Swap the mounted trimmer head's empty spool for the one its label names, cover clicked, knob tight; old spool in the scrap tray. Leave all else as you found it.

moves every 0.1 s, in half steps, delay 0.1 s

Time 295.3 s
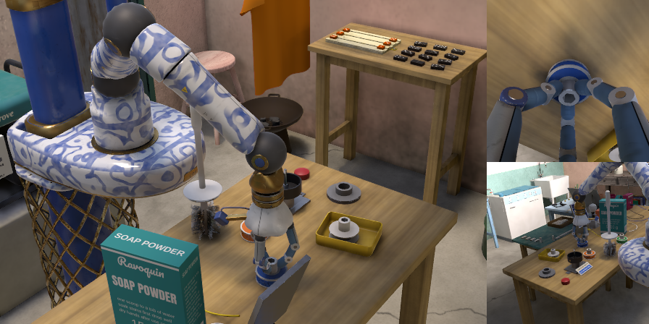C530 R505708510500600500547500588018t500485646i515509646m484509646e446594537

R503454512
R506440534500502500500
R509434558
R513436577500504500500
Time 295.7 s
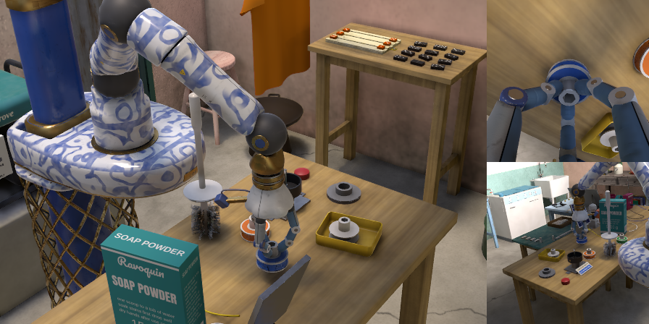C530 R506698515500600500548500588018t500485646i515509646m484509646e444589540

R515442587500504500500
R517450591502504500500
R517454591502504502500
R518458595502504502500
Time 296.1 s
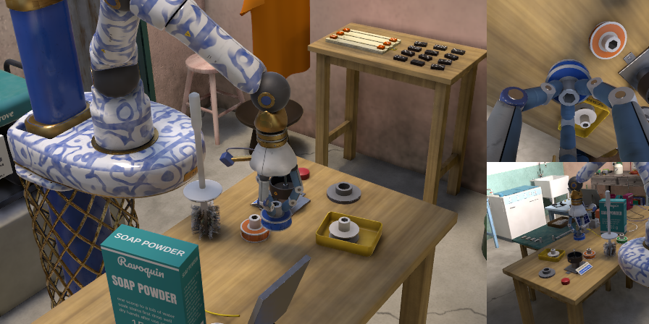C530 R509686533501600500551500586018t500485646i515509646m484509646e444578552

R518464597502506502500
R518470597e505476544
R518474597500504500500e504480542
R518480599500504500500
